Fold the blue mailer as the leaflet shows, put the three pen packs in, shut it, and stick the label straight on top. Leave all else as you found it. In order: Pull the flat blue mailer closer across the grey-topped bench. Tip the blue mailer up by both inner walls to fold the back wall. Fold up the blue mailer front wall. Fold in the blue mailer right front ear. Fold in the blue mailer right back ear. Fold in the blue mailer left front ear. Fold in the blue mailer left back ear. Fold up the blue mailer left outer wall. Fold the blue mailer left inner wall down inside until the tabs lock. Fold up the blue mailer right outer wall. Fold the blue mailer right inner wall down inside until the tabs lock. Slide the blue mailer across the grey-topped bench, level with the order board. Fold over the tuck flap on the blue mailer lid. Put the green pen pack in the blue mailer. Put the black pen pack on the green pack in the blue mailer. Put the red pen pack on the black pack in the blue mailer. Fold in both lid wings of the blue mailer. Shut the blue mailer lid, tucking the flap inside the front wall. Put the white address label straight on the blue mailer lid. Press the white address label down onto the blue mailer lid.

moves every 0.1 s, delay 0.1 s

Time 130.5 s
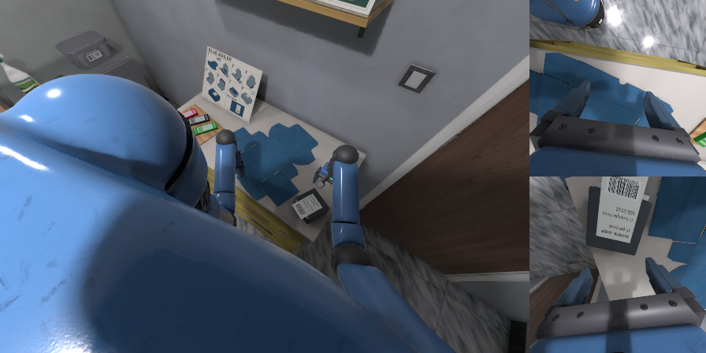C561 R562686340500600500423500563094e552635261 L460701372500600500423500563094e461651292 E539561

hold
B500501500
B498504500
B496508500
B495513501
B494517501
B492521501
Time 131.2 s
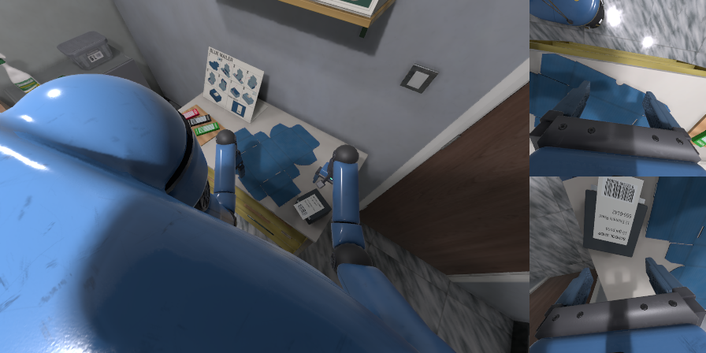C561 R562686340500600500423500563094e551635261 L459701372500600500423500563094e460651292 E539561

B490524501
B489527501
B487530501
B486533501
B485536501
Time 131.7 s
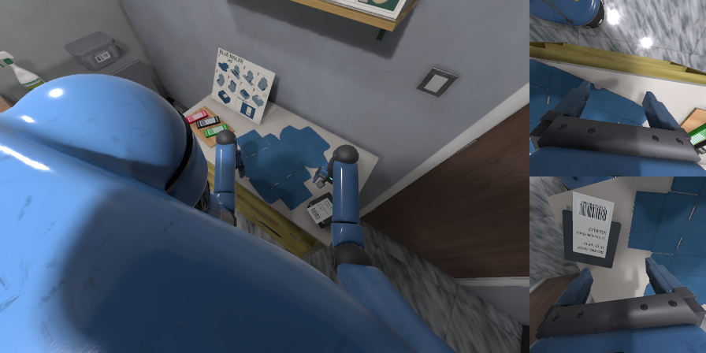C561 R562686340500600500423500563094e552635261 L460701372500600500423500563094e461651292 E539561

B485539501
B484541501
B483542501
B482543502
B482544502
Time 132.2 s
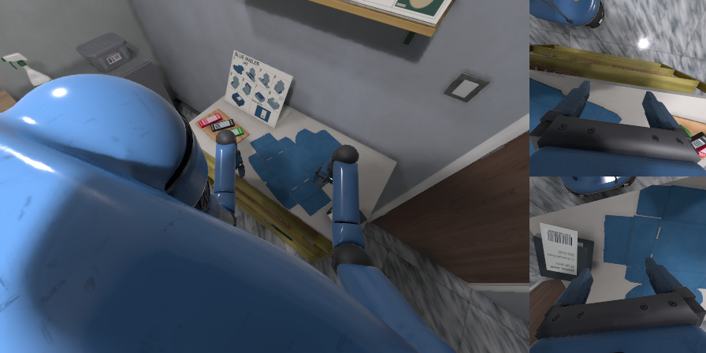C561 R562686340500600500423500563094e552635261 L460702372500600500423500563094e461651292 E539561

B481546502
B481546501
B481546501
B482545502
B482544502
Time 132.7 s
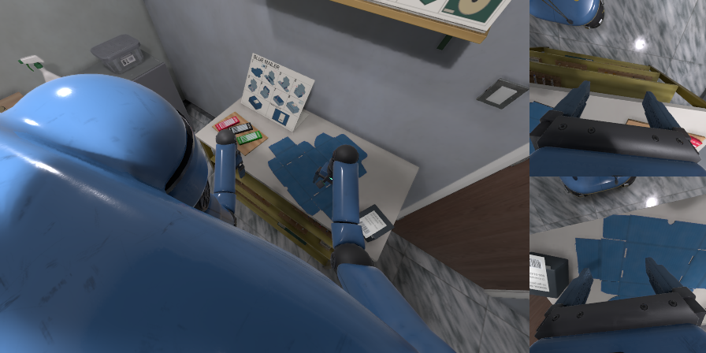C561 R563686340500600500423500563094e552635261 L460701372500600500423500563094e462651292 E539561

B483543501
B483541501
B484540502
B485538502
B486535501
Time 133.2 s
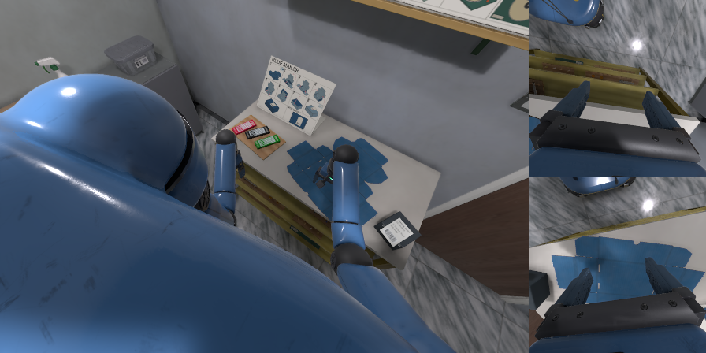C561 R562686340500600500423500563094e552635261 L460701372500600500423500563094e461651292 E539561

B487532501
B488529501
B489526501
B491522501
B493518501
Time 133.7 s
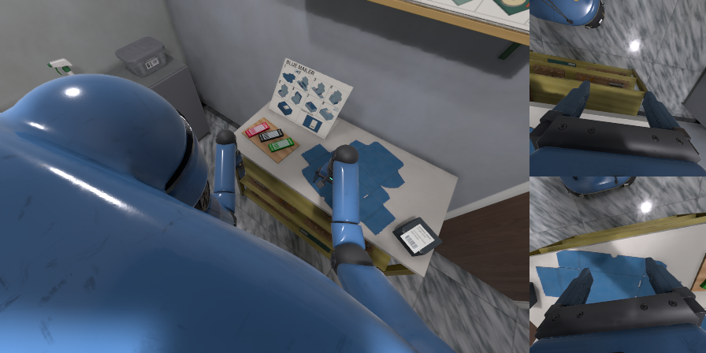C561 R563686340500600500423500563094e552635261 L460702372500600500423500563094e462651292 E539561

B494515500
B495511500
B497507500
hold
hold
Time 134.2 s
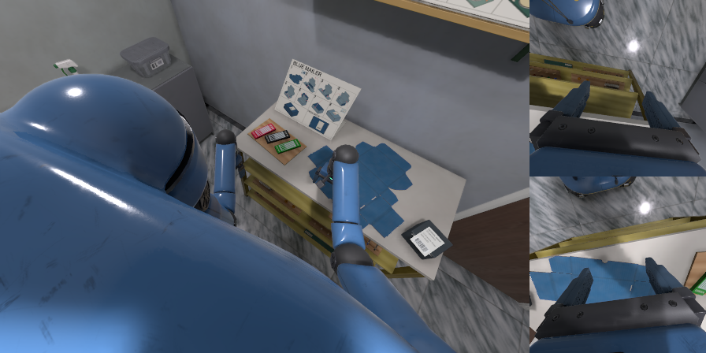C561 R563686340500600500423500563094e553635261 L460702372500600500423500563094e462651292 E539561

hold
R501499500 L501499500
Re500503500 Le500504500
Re500508501 L499499500e500508501
R499499500e500511501 Le500512502
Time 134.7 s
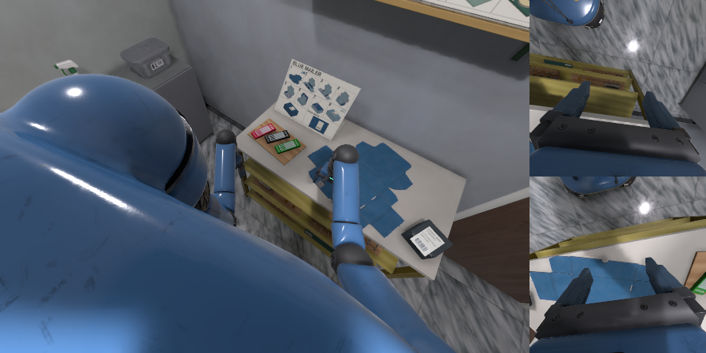C561 R562686340500600500423500563094e552635261 L460701372500600500423500563094e461651292 E539561

Re500513502 Le500515503
Re500515503 Le500517503
Re500516503 Le500518504
Re500516504 Le500518504
Re500515504 Le500517505
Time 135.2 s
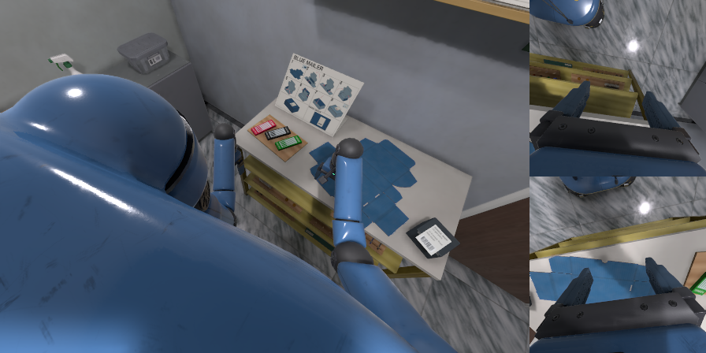C561 R562677340500600500423500563094e552635262 L460692372500600500423500563094e461650293 E539561

R500500500e500513503 Le500514504
Re500510503 L500500500e500511504
L500501500e500508503
R500500499
hold
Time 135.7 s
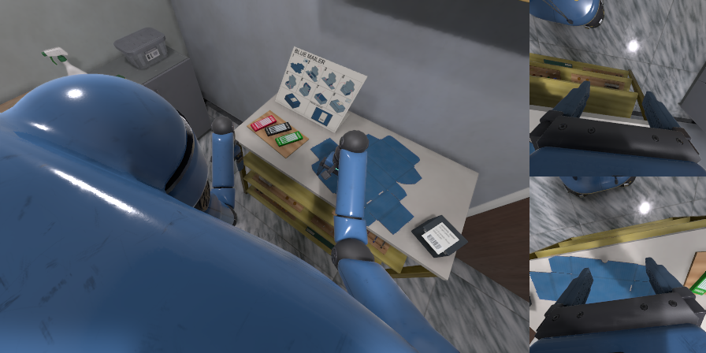C561 R563669340500600500423500563094e552633264 L460685372500600500423500563094e461650295 E539561

hold
hold
E496499
E477496
E446492
R500500500 E413487
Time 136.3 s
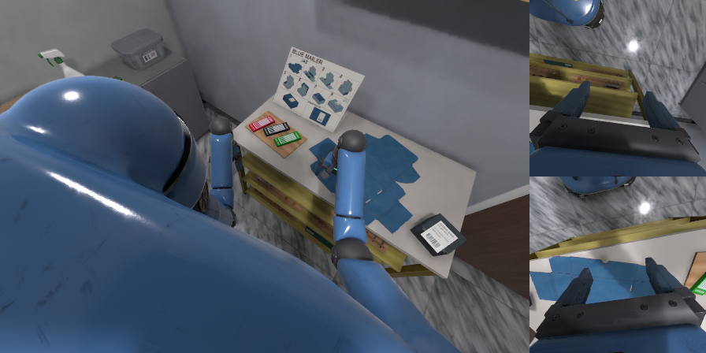C560 R560669341500600500421500561094e552634265 L456685371500600500421500561094e460650294 E537561

E392484
E388483
E403485
E434490
hold
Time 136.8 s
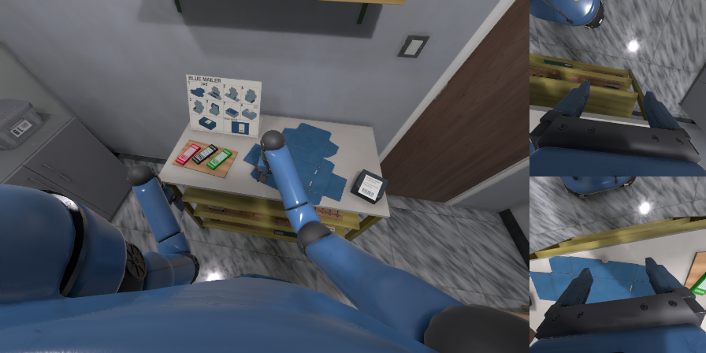C556 R497671358500600500401500513094e528635288 L393686331500600500401500513094e434651267 E507556

hold
hold
hold
hold
hold
R506503503501503502500 L509501508502498498500
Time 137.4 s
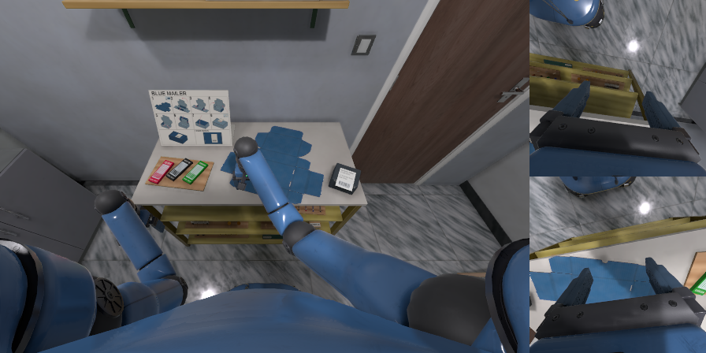C555 R482671357500600500400500501094e521635291 L382686318500600500400500501094e430652259 E500555

R513506506503506505487 L518502518504495495486
R521509510505509507500 L528504528505493493500
R526511513506512509474 L535505536506491492473
R529513514506514510500 L538505539507489491500
R529513514507514510482 L539505540508488490477
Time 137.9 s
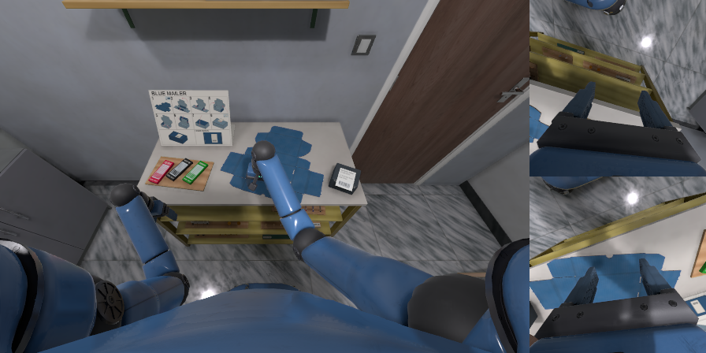C555 R492676362489599509402487517068e529640288 L395689332511599509401511489070e431652261 E500555

R529513514507514510500 L539505540508489490500
R529512514507514510487 L538504541507489491487
R529512515507514509500 L538504541507488491500
R529512515507514509487 L539505541508488490488
R529512515507514510500 L539505541508488489500
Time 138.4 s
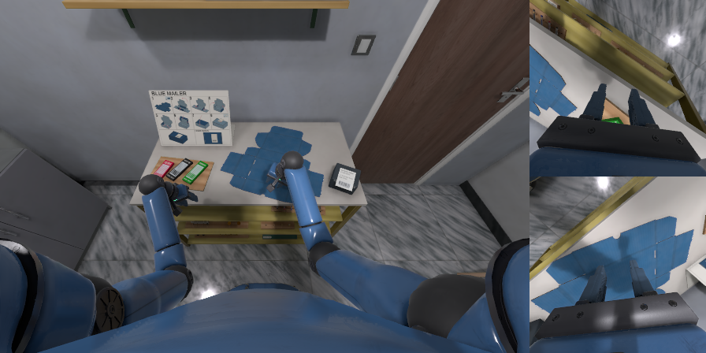C555 R508683370475593527414466539036e540646279 L417692354524594525410531471034e433651266 E500555

R529512515507514510487 L538504541507488489489
R529511514507514509500 L538504540506488489500
R529511514507514509490 L538503541506488489490
R529511514508514510500 L538503541507488489500
R529511514508514510495 L538504541507489489494
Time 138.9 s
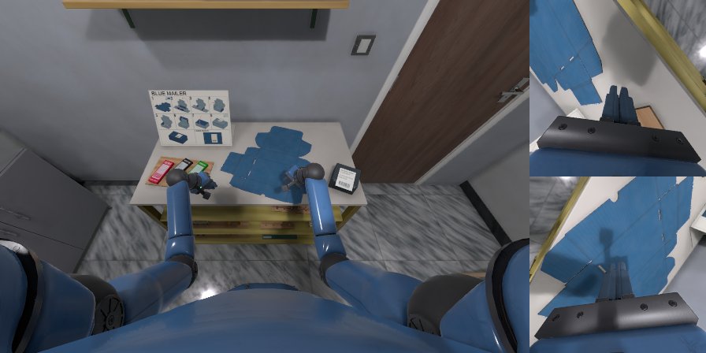C555 R524689378468583546436445554004e547649272 L439694376535584542427552457006e435649272 E500555

R529510514507514510500 L538504540506489489500
R529510514507514509500 L537503541506488488500
R529510514507514509500 L537504541506488488500
R528510513507513509500 L537504540505488489500
R526509512507512508500 L535504539505487489500
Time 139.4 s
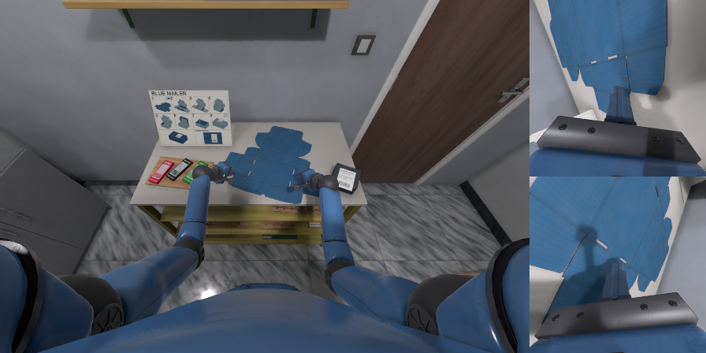C555 R541695386469569565463428559000e551650268 L460697398541570558451571449000e439645283 E500555

R523508510506511507500 L532503537505487490500
R517505507504508505500 L525502529504490493500
R510503504502505503500 L517501519503493496500
R504501502501503502500 L507500509502496498500
R501500500
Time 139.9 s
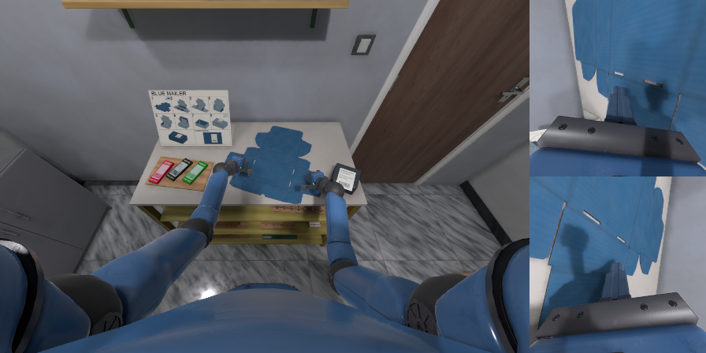C555 R550699390473561575480421557000e553650267 L474699413538561570471579447000e445638296 E500555

L499499500
hold
hold
hold
R499506500 L499506501
R498512501 L499513501
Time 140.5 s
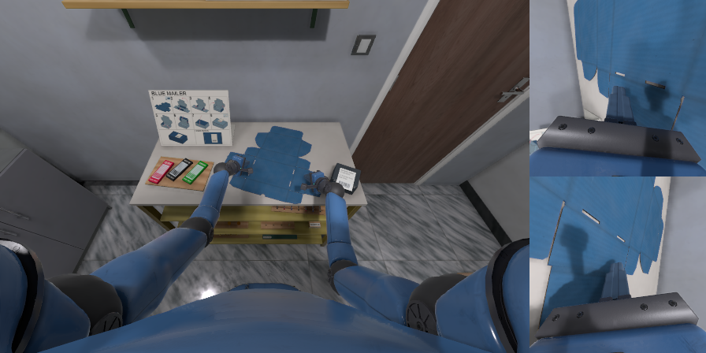C555 R550699390473560575480420557000e553650268 L474699414538560570471580447000e446638297 E500555

R499515501 L498516501
R500515500 L499515500
R500513499 L500512500
R500510499 L500510498
R499511496499499500500 L499510492499499500500
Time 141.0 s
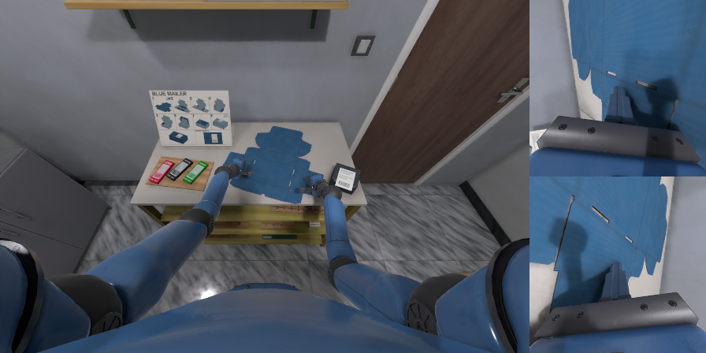C555 R550704392473559576480419556000e554650271 L474705415538559571472581448000e446634303 E500555

R498511491498497500500 L497511485498498500500
R497510486497496499500 L495512476497497501500
R496510482497496499500 L494511469497497501500
R495511477496495500500 L492512463496496501500
R494511473496494500500 L491511459496496501500
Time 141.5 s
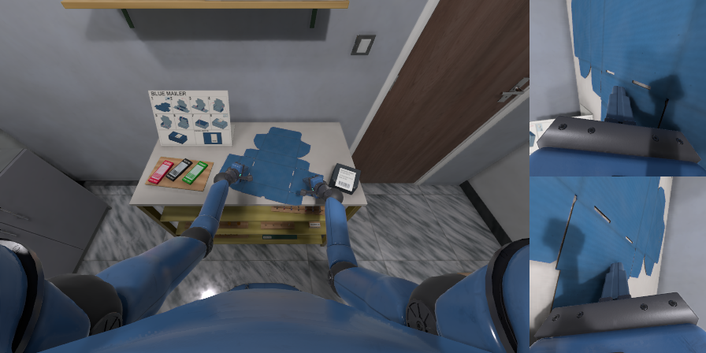C555 R549704387470557576477418553000e553651267 L472704407535557575476582449000e445642290 E500555

R493512472496493500500 L491511457496496502500
R493511474496493500500 L492511459496495501500
R493512474496493499500 L492512460496495501500
R493512473496493499500 L492512459495495502500
R493512472495493499500 L492512458495495502500
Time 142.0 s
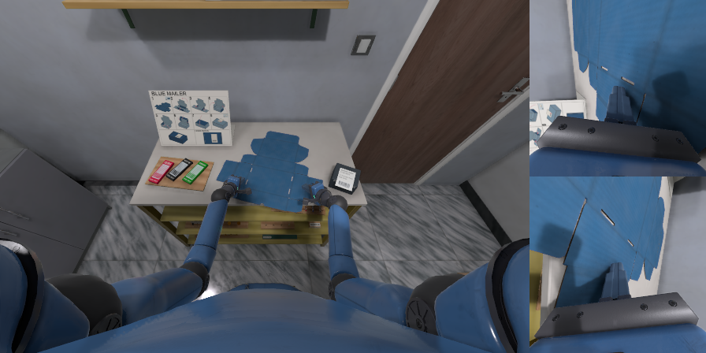C555 R547704377462557573472418550000e553652259 L468704389527556578482583447000e444651268 E500555

R492512472495493499500 L491512456494495501500
R491511472495493499500 L491511457495495501500
R491511473495493499500 L492511458496495501500
R492511475496493499500 L493511462495496501500
R492511478496494500500 L494511467495496501500
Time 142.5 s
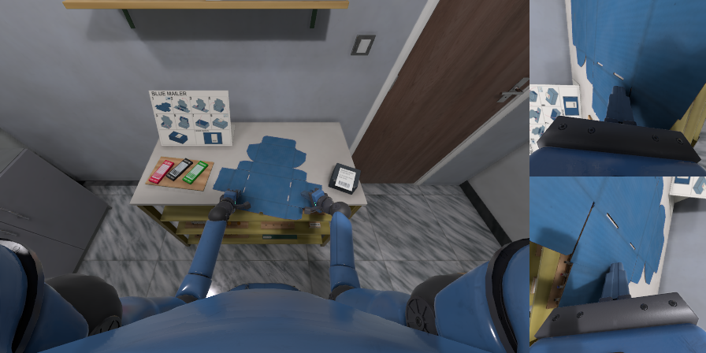C555 R544704368456558569466418547000e551653252 L464704371519556581487583446000e442654248 E500555

R493511480496495500500 L494511470495496501500
R493511480496495500500 L495511472495497501500
R494511484 L496511479
R495511488495498499500
hold
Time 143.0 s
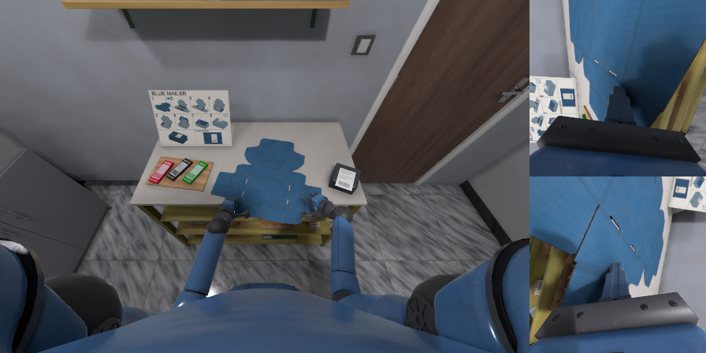C555 R542704363452557566464418545000e550653248 L462705361515557581489582444000e440653237 E500555

hold
hold
R496502493 L499502494
R496495493 L499495494
R497492496497501500500 L498493499496501501500
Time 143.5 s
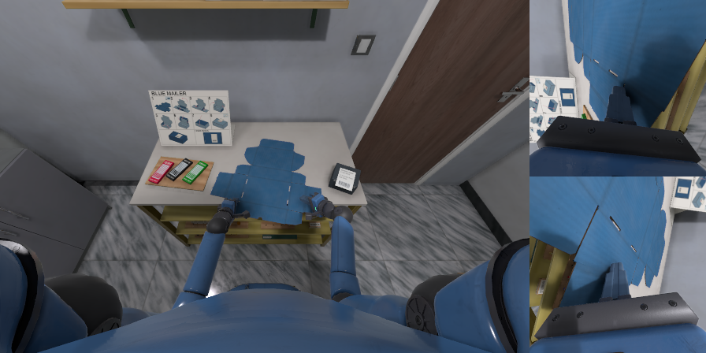C555 R542704361452559565464419547000e550653247 L462704360515559580489581443000e440653236 E500555

R501489503499504500500 L497491506497504501500
R503491508499508500500 L497493513496508502500
R504492511499512500500 L496495519496512502500
R504494511500511500500 L496496522496515501500
R503495509501508500500 L496496522497516500500
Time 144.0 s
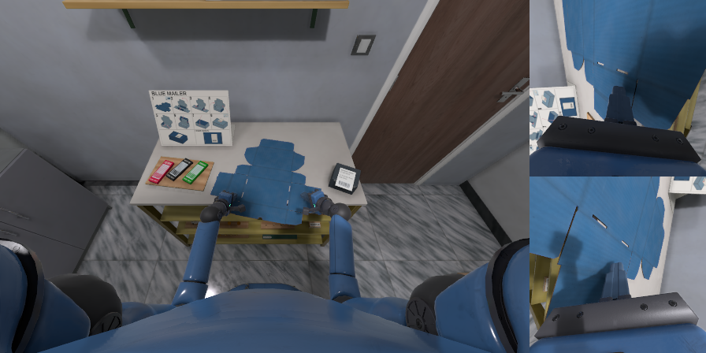C555 R543699364461561569471421553000e550654246 L460700366525564573478577440000e441654242 E500555

R501497505 L496496521499516499500
L496497520501517499500
L496497519502517498500
L495497519502517498500
R500500500 L495498518502516499500
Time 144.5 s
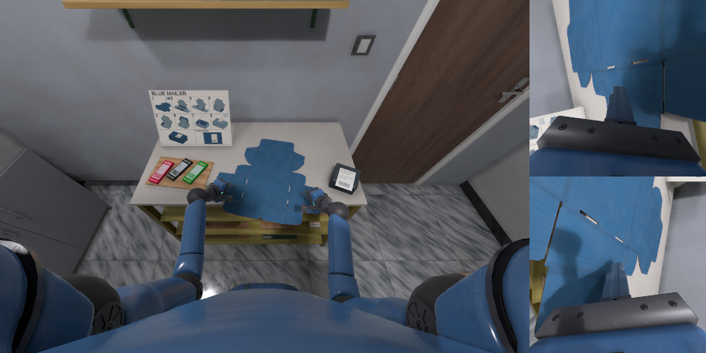C555 R543698366465560572473420554000e550654246 L459699378548563561462578450000e440652261 E500555

L495499516502514499500
L496500511502511499500
L498499507501508499500
hold
hold
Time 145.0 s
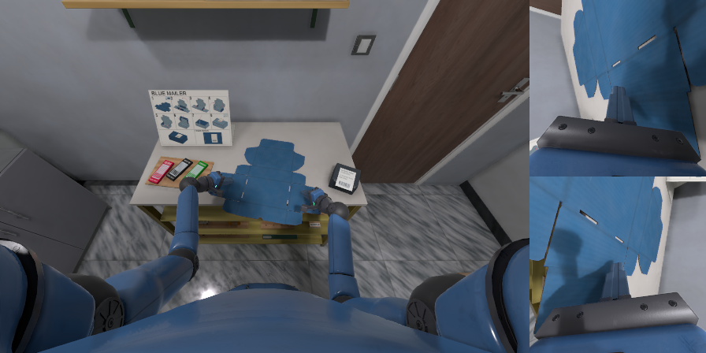C555 R543698366465560572473420554000e550654245 L457698384562560551454580461000e436648276 E500555

hold
L500500500
R500501500 L499502500
R500506500 L499507500
R500512500 L500512500
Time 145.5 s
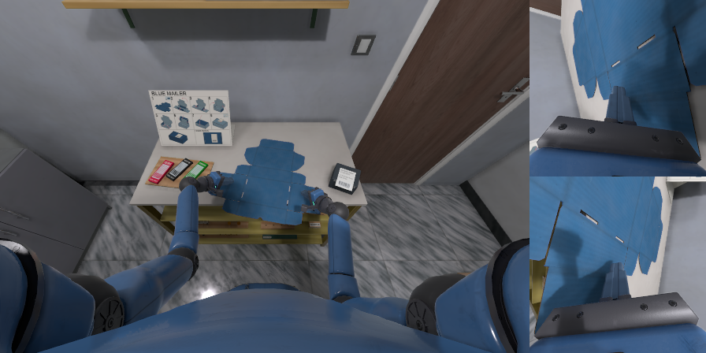C555 R543698366465560572473420554000e550654246 L457699384561560551454580461000e436648277 E500555

R500516500 L500515500
R500516500 L500515500
R500512500 L500512500
R500510499 L500509498
R500510498499499500500 L499510493500498501500
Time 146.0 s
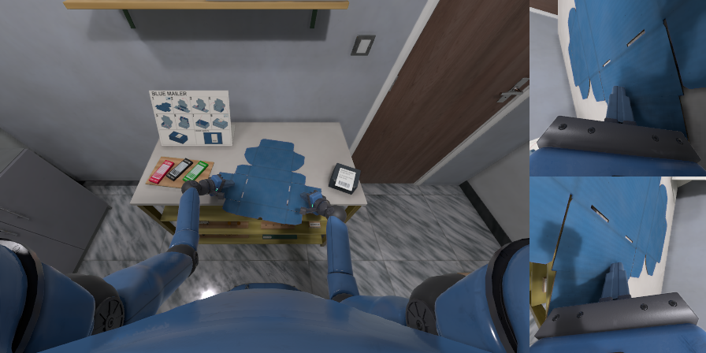C555 R543704367464559572474419553000e550654248 L457705385562559552455581462000e435647280 E500555

R500510497498497499500 L497510484499496501500
R499510494497494499500 L496510472497494501500
R498510492497492499500 L494511462496493501500
R497510490497491499500 L494511458496493501500
R496510489497491499500 L495511459496493501500
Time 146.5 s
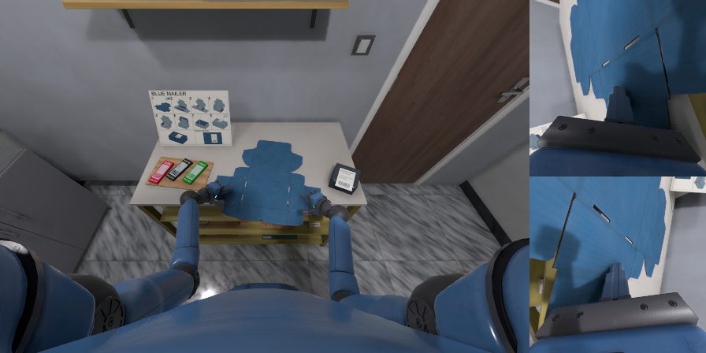C555 R543704365458558570469419549000e550654248 L454704375556557560460582459000e437651267 E500555

R496510489497492499500 L497511465497494501500
R496510490496494499500 L498511471497496502500
R496510491496496499500 L499511479
hold
L500510491495501501500
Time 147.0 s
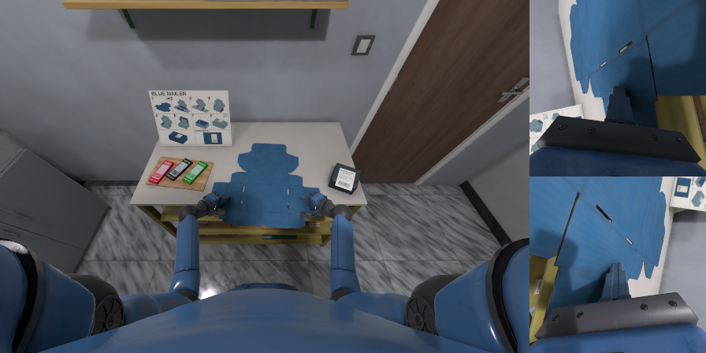C555 R542704364452558566464419545000e551653250 L453704365550557565464582456000e440653250 E500555

hold
hold
R497501493 L500501492
R497493493 L500494493
R499488497497502500500 L501489501497503501500
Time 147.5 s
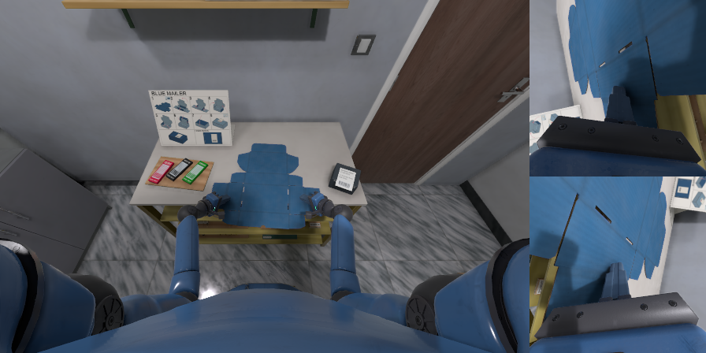C555 R542704362452559564463420547000e551653248 L453704363550559563463581454000e441653249 E500555

R501484502499505500500 L502487511498504501500
R502489503500504500500 L502489517499505500500
R502494503500503500500 L502491518500504499500
R501497502 L501495512501502500500
L501499504500501500500
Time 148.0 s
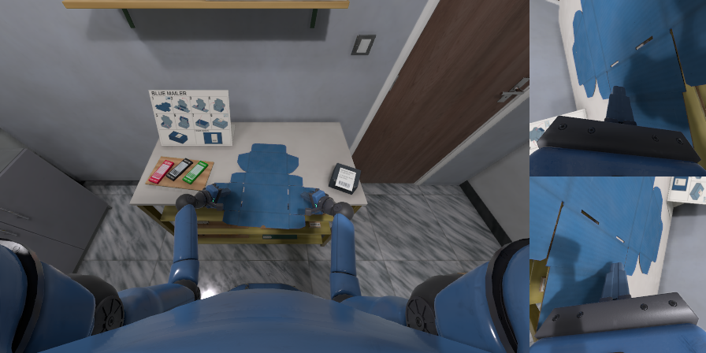C555 R542698363456560567467420550000e550654246 L454698370554560559460580455000e439653256 E500555

hold
hold
R500500500
hold
R500504501 L500503500
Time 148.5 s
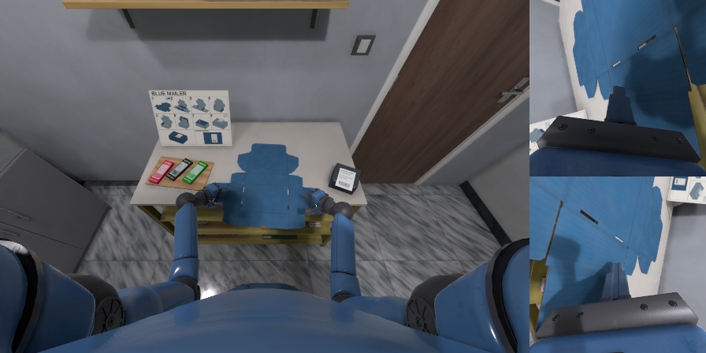C555 R543698363456560567467420550000e550654247 L454698370554560559460580455000e439653258 E500555

R500509500 L500509500
R500513499 L500514500
R500516499 L500516500
R500515500 L500514500
R500511500 L500511500
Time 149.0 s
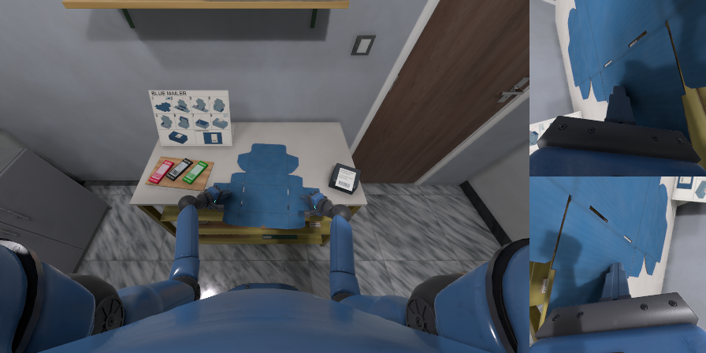C555 R542704363456560567467420550000e550654247 L454704370554560559460580455000e439653259 E500555

R500510500 L499510497500499501500
R499510499498498500500 L498509491499497501500
R499510497498496499500 L498509484498496500500
R498510496498495499500 L497510477497496500500
R498509496498496499500 L497511478496497501500
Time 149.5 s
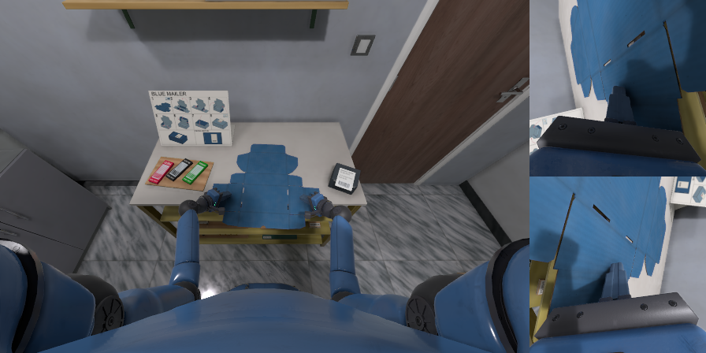C555 R542705363453558566465419547000e550653248 L453704368552557563463582457000e439653256 E500555

L499511484
R498509497497499499500
hold
hold
R498502496 L499502493
R500495495497499500500 L498495492
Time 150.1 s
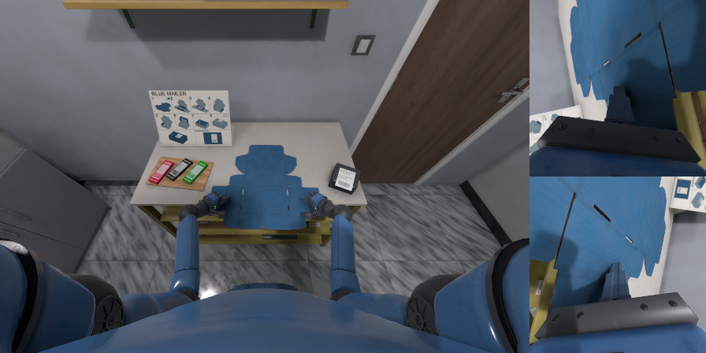C555 R542704363451558565464419546000e551653249 L453704365550557565464582456000e440653251 E500555

R505491492499498501500 L492491490499502499500
R512487488502497503510 L486487489502503495510
R522487480505495506509 L478487483505506492509
R531486474508494509516 L470486478508507490516
R534488471509495510500 L466489475510507489500
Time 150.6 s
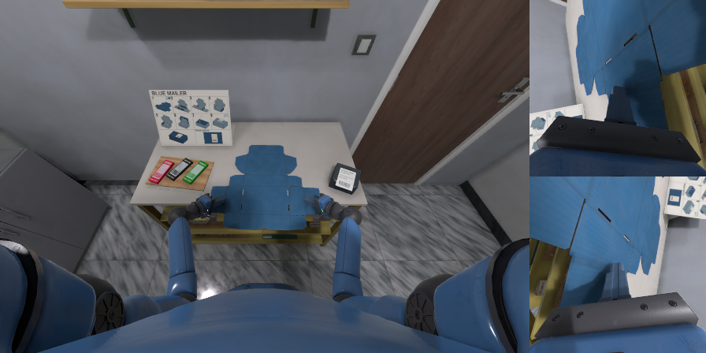C555 R548699357445554564466416542000e550654246 L447699358558553562467585459000e441654248 E500555

R533492470510497510524 L466494474510507488514
R528499473510498511500 L470501476510506488500
R522507477509499511515 L476507479510505489520
R515513483509499510500 L485513484509505490500
R508518488510498510500 L493516489510504490500
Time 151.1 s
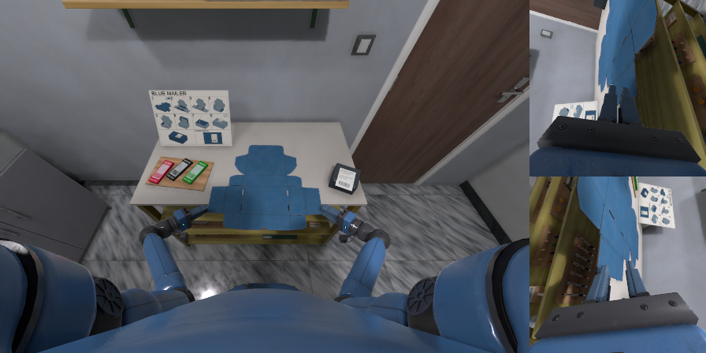C555 R564697341433530568482405524030e551654246 L430698345574526562483596479010e436653252 E500555

R501519493511498510500 L501517495511501490500
R496517497511498509500 L505516499510499492500
R494512500510499507500 L506512501508499495500
R494508501507500504500 L505507501505498497500
R496504500503500502500 L503503500
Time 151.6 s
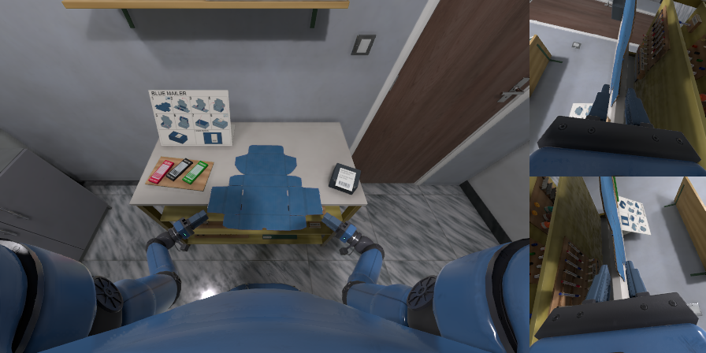C555 R564706338428503570498400503030e562652255 L430706342577502563499600498030e425650263 E500555

hold
hold
hold
R495500505 L506501505
R489500510 L512501510
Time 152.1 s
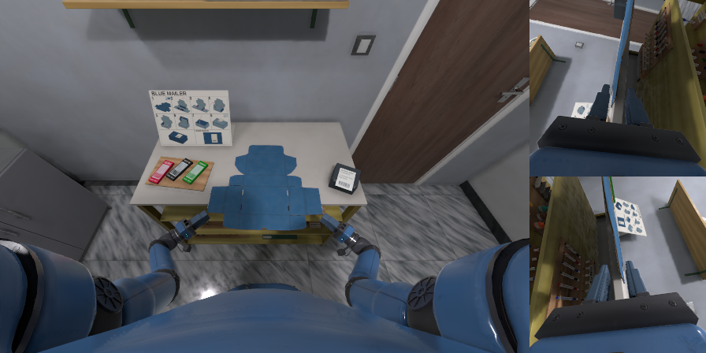C555 R563707338428500570500400500030e563652257 L430706342576500564500600500030e425650263 E500555

R484500513500499500500 L516500512
R484500514 L517500512
R486500512 L514500511
R489500510 L510500508
R493500505 L505499504
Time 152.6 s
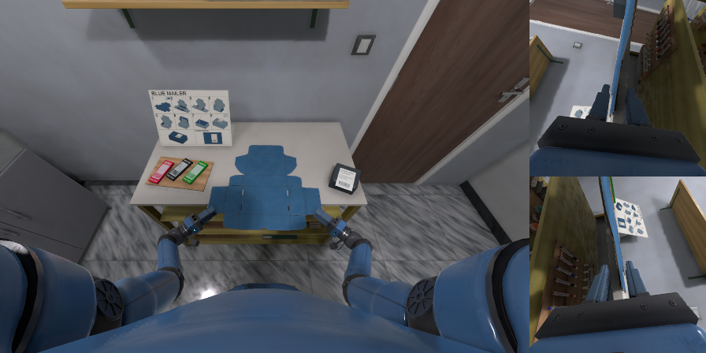C555 R556707344428500569500400500030e562652259 L438707348577500564500600500030e427650265 E500555

L502500501
hold
R501500500500500500470 L500500499500500500470
hold
hold
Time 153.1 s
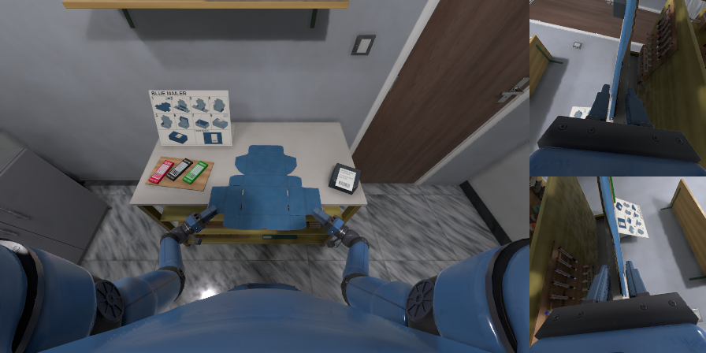C555 R554707346428500569500400500030e561652259 L440707349577500564500600500030e428650265 E500555

hold
hold
hold
hold
hold
